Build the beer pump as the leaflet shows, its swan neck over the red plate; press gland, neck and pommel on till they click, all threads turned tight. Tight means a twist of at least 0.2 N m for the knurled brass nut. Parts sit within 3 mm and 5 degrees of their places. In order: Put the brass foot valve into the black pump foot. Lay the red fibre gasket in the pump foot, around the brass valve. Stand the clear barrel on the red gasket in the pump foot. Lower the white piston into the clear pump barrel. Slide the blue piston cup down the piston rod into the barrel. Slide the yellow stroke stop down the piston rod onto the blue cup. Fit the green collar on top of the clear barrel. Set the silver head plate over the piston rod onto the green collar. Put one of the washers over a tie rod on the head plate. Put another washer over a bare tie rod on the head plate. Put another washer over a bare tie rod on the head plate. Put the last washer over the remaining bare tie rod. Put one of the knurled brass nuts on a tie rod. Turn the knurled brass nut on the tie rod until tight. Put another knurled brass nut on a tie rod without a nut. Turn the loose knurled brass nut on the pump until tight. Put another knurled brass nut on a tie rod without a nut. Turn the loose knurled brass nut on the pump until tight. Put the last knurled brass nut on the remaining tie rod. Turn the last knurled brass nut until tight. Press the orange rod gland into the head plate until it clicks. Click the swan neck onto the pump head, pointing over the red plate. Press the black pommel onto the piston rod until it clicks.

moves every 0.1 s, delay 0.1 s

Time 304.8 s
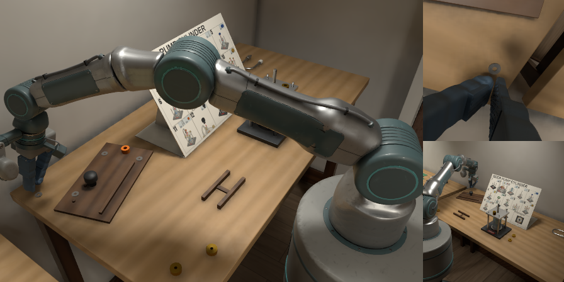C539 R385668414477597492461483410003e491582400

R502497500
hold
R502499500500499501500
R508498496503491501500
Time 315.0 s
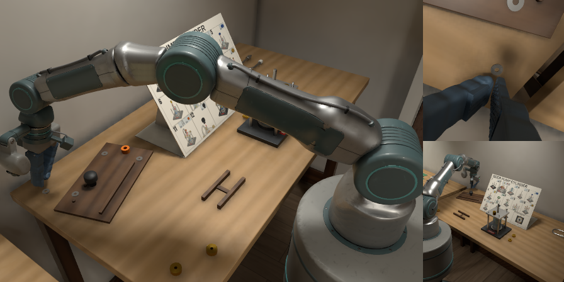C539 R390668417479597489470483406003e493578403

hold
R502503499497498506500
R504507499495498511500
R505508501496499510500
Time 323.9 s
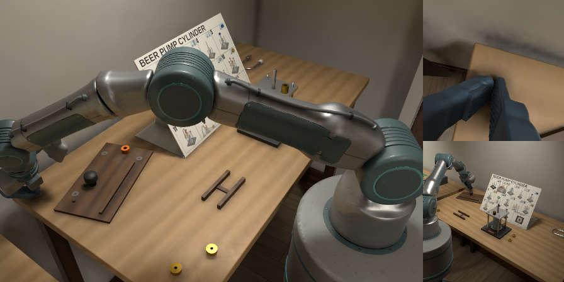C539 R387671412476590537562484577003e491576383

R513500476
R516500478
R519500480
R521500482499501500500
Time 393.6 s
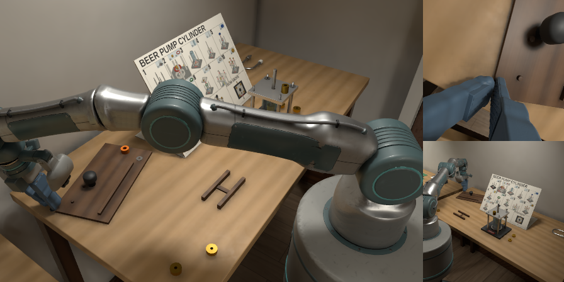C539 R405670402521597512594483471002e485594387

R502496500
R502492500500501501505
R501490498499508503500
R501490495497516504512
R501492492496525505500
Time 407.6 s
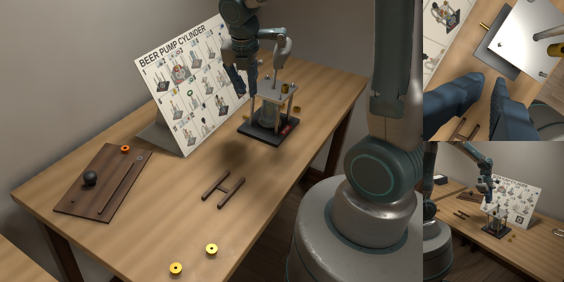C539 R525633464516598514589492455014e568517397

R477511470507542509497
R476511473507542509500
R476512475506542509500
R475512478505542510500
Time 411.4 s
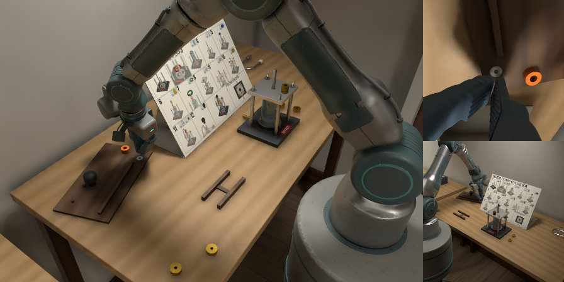C539 R452666447499597524426483565003e520541406

R502511501
R501508501
hold
hold
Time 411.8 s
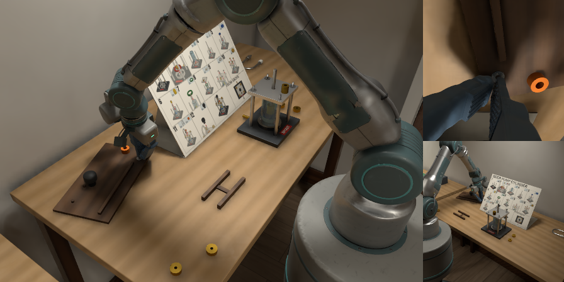C539 R452670448499597524426483565003e518543406

hold
R501499500
R501500500
R502500496
R504500490
R503500484
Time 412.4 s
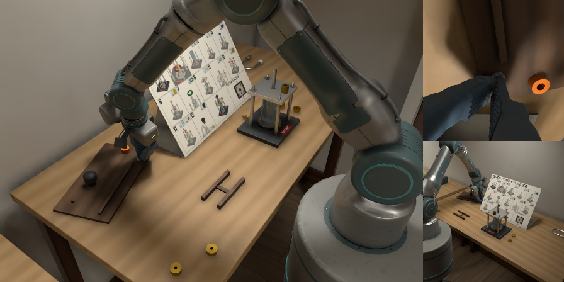C539 R453670446499597524426483565003e518543405

R502500482
R500500482
R498500482
R497500483
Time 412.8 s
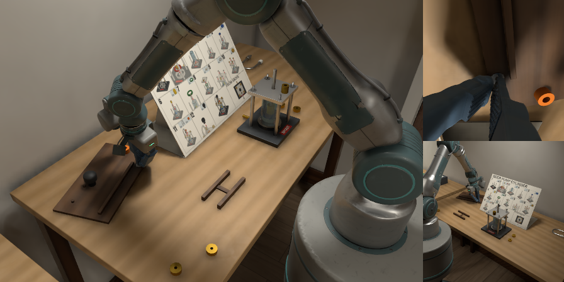C539 R452670439499597524426483565003e518542402

R497500483
R497500483500499500500
R496500483
R497500483
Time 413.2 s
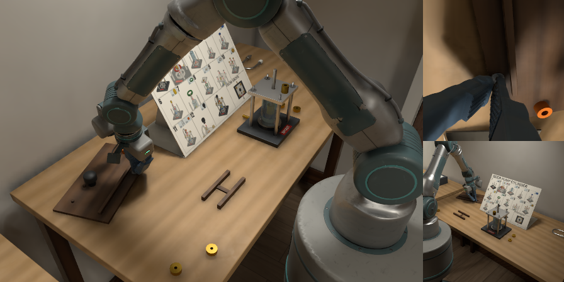C539 R450670432499597524426483565003e517541398

R497499483
R497499483499499500500
R496500483
R496500483500499500500
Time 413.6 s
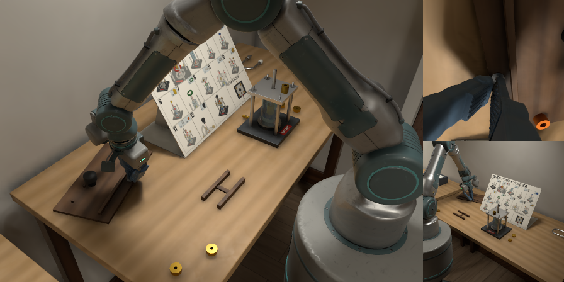C539 R449670425499597524425483564003e516541395

R497500483
R497500483
R496500483
R496499484500499500500
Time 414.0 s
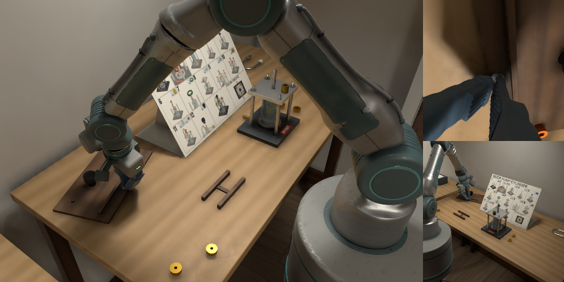C539 R447670418499597524425483564003e515542391

R496499483
R497499483499499500500
R497499484499498500500
R496499484500496500500
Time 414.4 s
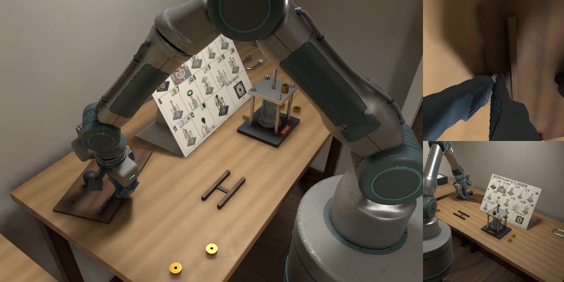C539 R445670410498597524423484562003e515542388

R495499484500493501500
R495499483499490501500
R496500484499489500500
R495500484500489500500
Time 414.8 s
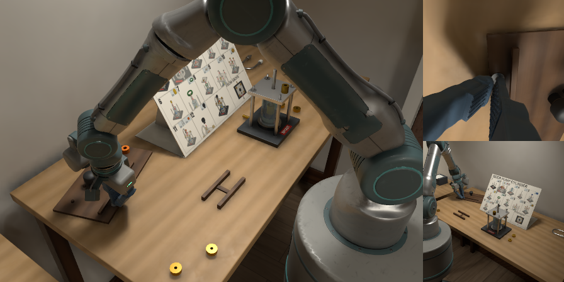C539 R442670404495597523416483552003e514542384

R495500484500489500500
R496500485500488500500
R496500488500486500500
R497500490500486500500
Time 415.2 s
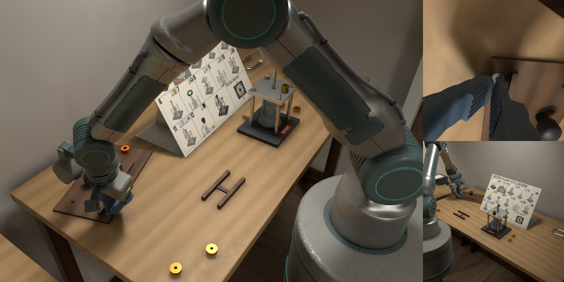C539 R440670397491597523408483536003e514542381

R499500492499489500500
R501499494499494500500
hold
hold
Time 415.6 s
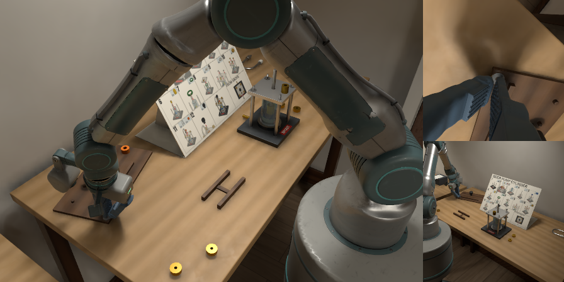C539 R440670395489597521405484526003e515541381

hold
R502500498
R503500496
R504500494
R504500494
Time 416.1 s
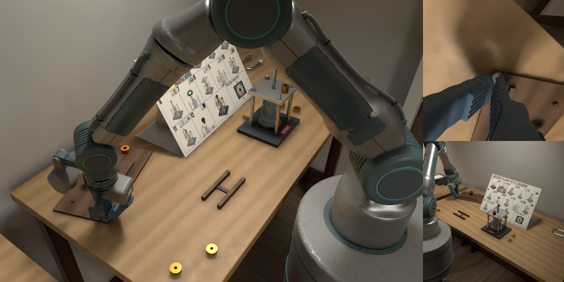C539 R440670394489597521405483526003e515541380

hold
hold
hold
R501496500
R501492500500498500500
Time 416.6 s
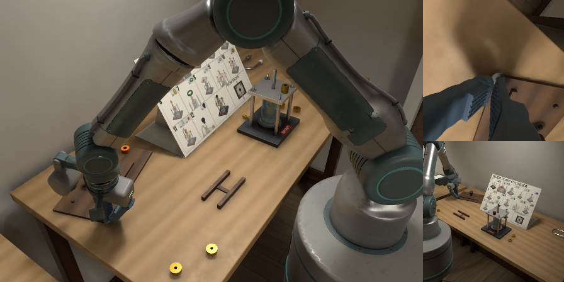C539 R441670393489597521405484526003e516541379

R499488501498491500500
R497487501496483498511
R493487502494474498500
R490489502492467498518
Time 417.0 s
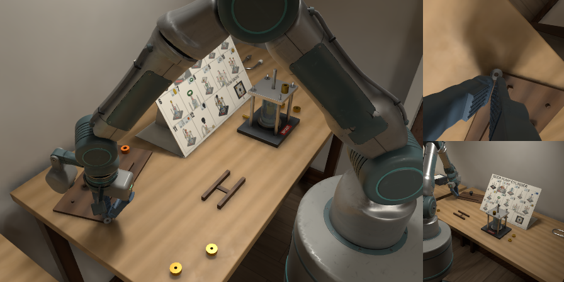C539 R439666393488598515402486510003e518539382

R490496503491464499500
R491502502492464500500
R493505501493470502500
R495504500495478503500
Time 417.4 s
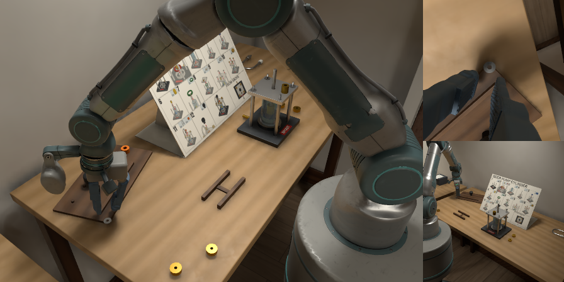C539 R435666394486599497408486463021e516541388

R499502501497488502500
hold
R501498500
hold
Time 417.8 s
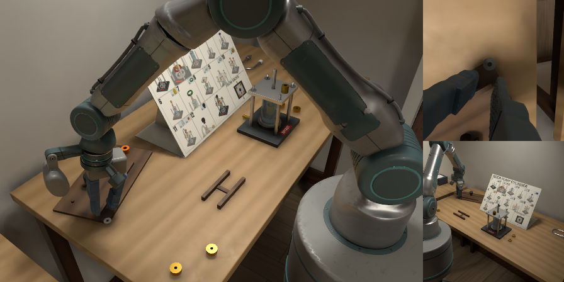C539 R434667394485598491415482450021e515541390

R502499498
R506500492
R510502485
R512502480
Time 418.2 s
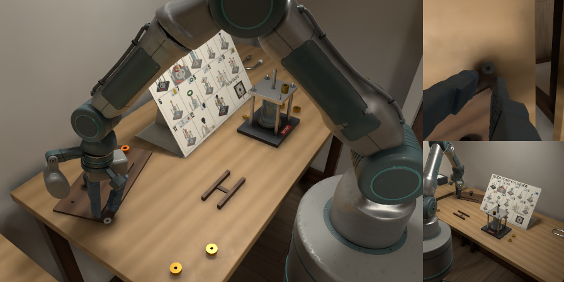C539 R435667392485598491415482451021e516541389

R511503481501500499500
R508506488
R504509496500500500500
R501509502
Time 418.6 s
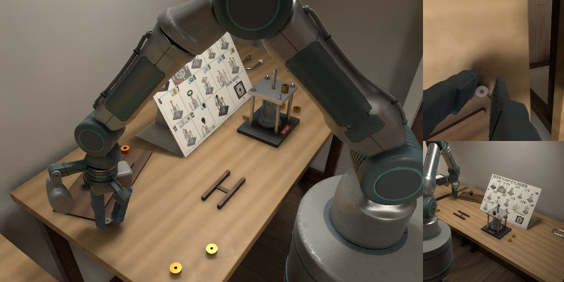C539 R438671385485599492415483450021e516540385

R500506503
R500504502
R501503501
hold
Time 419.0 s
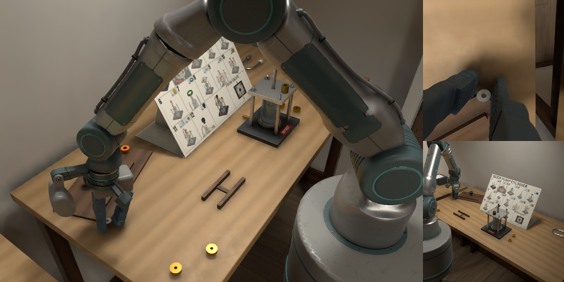C539 R438673386485599492415483450021e514542386

hold
R501500500500500500493
hold
hold
hold
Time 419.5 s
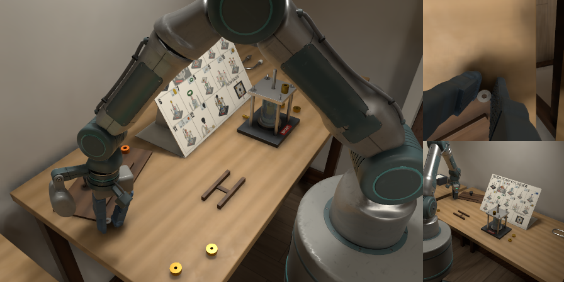C539 R438673386485599492415483450017e514542386

hold
R501500500500500500497
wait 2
R504490502
R508480505500501500500
R519474513500502500500
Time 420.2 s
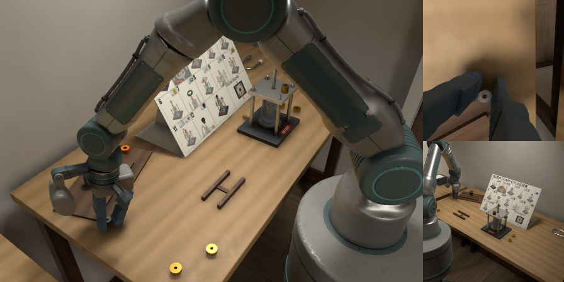C539 R439670387485599492415483451016e517540386

R529476521500503500500
R537480527500503500500
R541482530500503500500
R543483531500504500500
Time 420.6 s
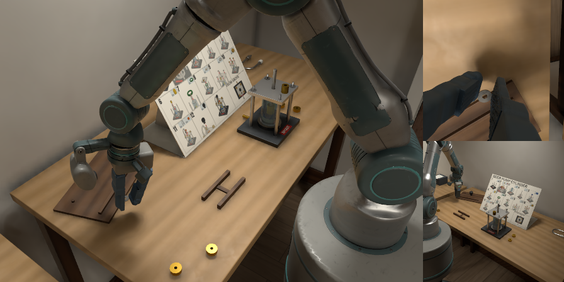C539 R453661397484598492413482455016e529531390

R543482531500504500500
R542482531500504500500
R542483531500504500500
R543483531500504500500
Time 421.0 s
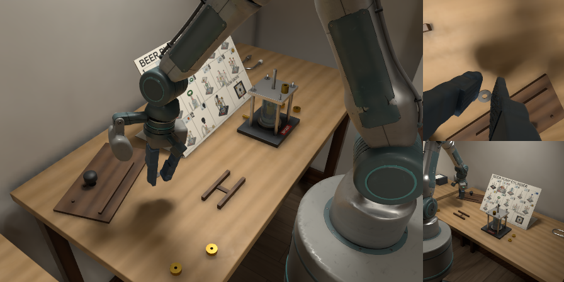C539 R468655409483598492411481459016e541525393

R543483532501504499500
R543482532501503499500
R542483531500503499500
R542483531500504500500
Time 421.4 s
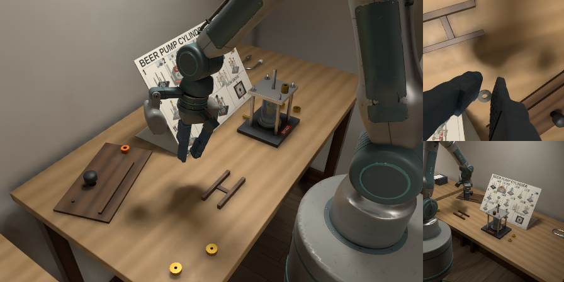C539 R488648424482598493408481465016e559518394

R543483532500504500500
R543483532501504500500
R543483532501504499500
R542483531501504499500
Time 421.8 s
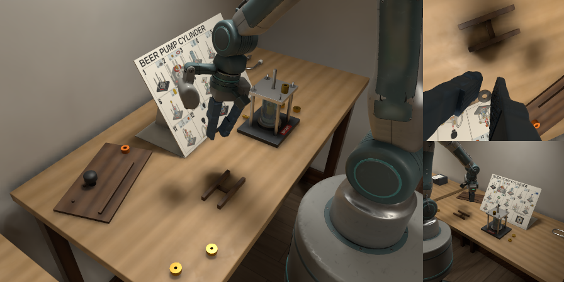C539 R505641437481598494407480470016e571516392

R542484531500504499500
R542484531500503499500
R542484532500503499500
R543484532500504499500
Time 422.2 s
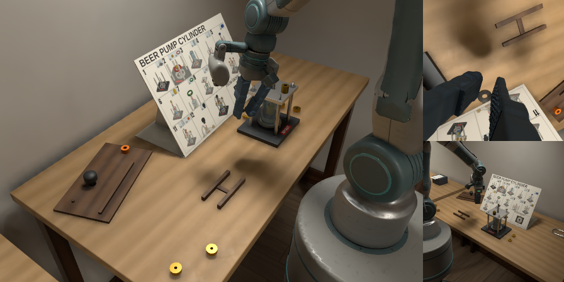C539 R522634450481598494405480475016e577515391

R543484532500504500500
R542487532501504500500
R540491530501504499500
R533498525
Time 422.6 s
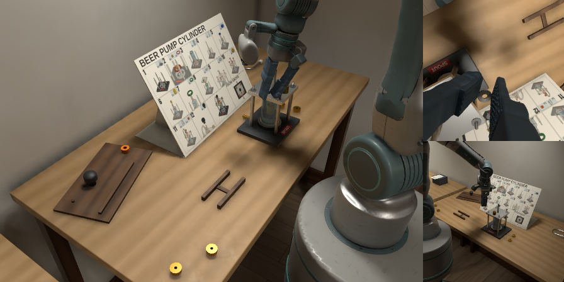C539 R540629463479598496404479480016e580515392

R524504518500502499500
R513504509
hold
R500499499
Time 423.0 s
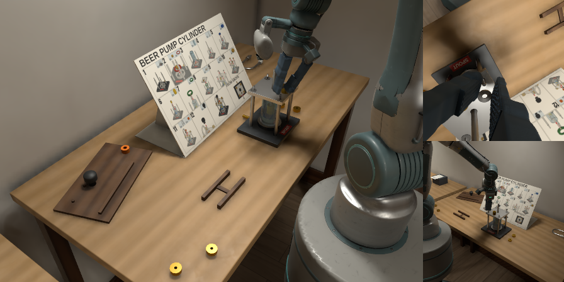C539 R546631468480598496404479482016e580515395

hold
hold
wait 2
R499499498
hold
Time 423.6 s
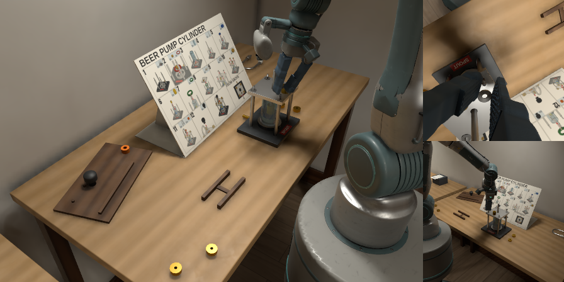C539 R546631468480598496404480482016e580515395

hold
hold
R501503497
R501508495
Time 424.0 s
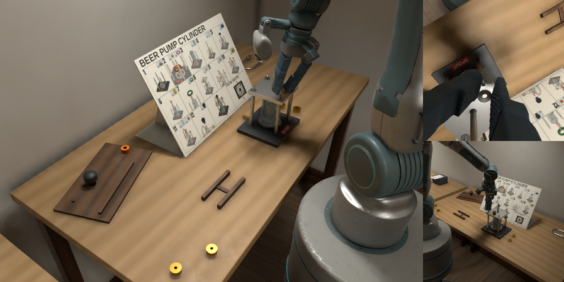C539 R546631468480598496404480482016e580515395

R501509495
R500507497
R500504498
hold
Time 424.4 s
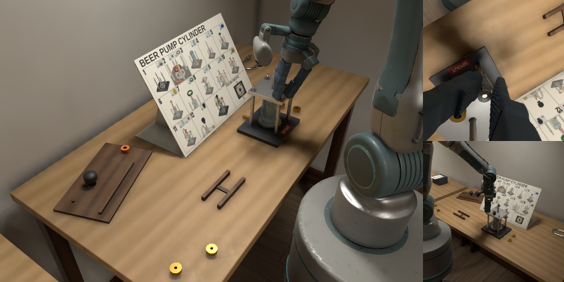C539 R546635467480598496404480482016e580515396

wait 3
R501500498
R501501498
R501502499
R500502499
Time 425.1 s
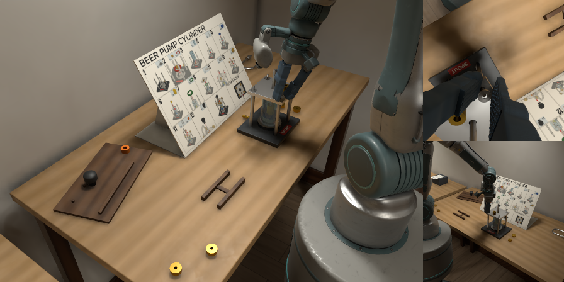C539 R546636467480598496404480482016e580515397

R500503499
hold
R500500499
hold
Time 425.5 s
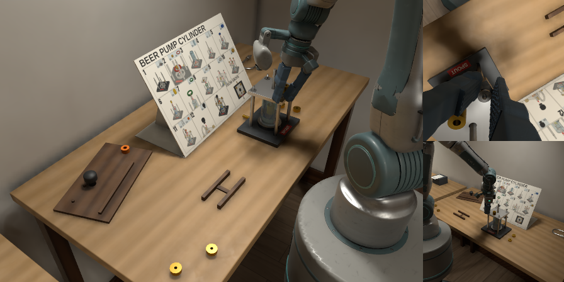C539 R546637467480598496404480482016e579515398

hold
R500499499500500501504
hold
hold
hold
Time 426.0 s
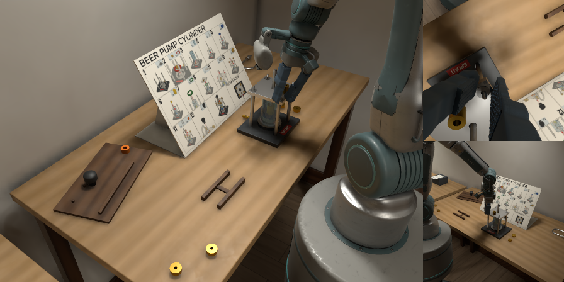C539 R546637467479598496404479482020e580516398

hold
R500499498
hold
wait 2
R501488499501499499500
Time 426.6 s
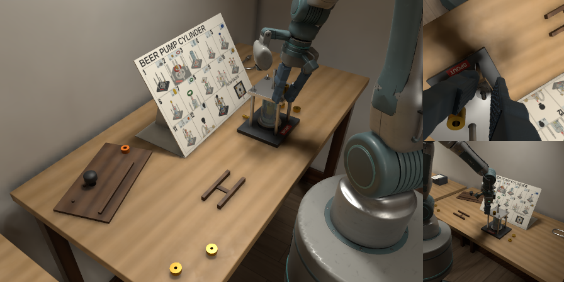C539 R546637467479598496404479482020e580516398

R504477500501497499500
R514474501502491499500
R525481503503483499500
R536491508504473498500
